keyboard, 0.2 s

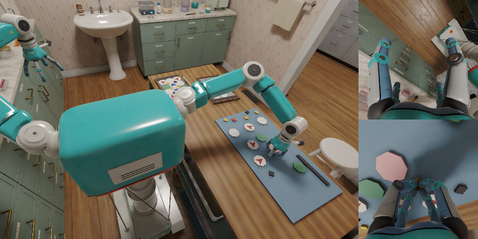R 520 731 463, 0 100 0, -78 0 -63, 9, tips 0 -11 123, 11 0 123, 0 11 122, -13 0 123. L -630 494 736, 0 100 0, 91 0 41, 126, tips 0 73 123, 73 0 123, 0 -73 123, -73 0 123. Base. Camera 768, 4 74 68, 100 -6 0

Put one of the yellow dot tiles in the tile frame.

R> a7 r17 w19 q1 x9 thumb 0 2 -1 index -2 0 -1 middle 0 -3 -1 ring 2 0 -1
